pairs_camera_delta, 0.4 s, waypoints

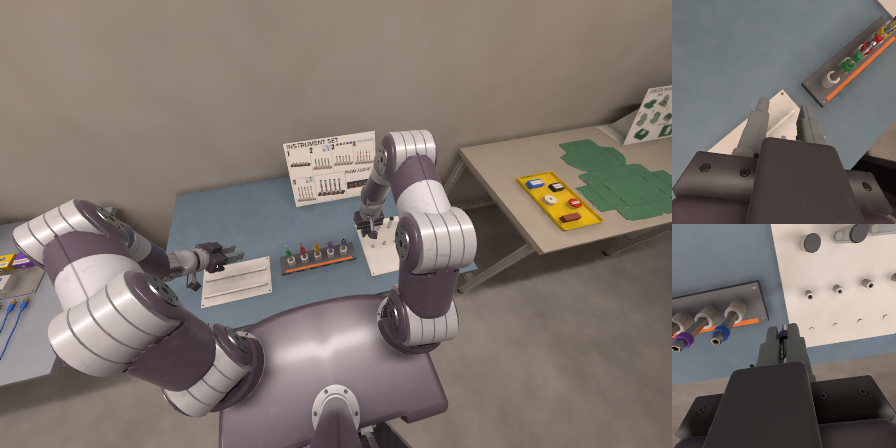R 116 32 869, 1 54 84, 97 -20 12, 11. L -350 99 782, 41 -5 91, 80 50 -33, 34. Base. Camera 890, 0 -54 -84

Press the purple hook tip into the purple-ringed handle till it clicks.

R: position x=-107 y=+3 z=-42 rotation rx=-0.3 ry=-0.5 rz=+0.3 grip=-11 | L: position x=+0 y=+0 z=+0 | base forward=+0 left=+0 turn_left=+0.0
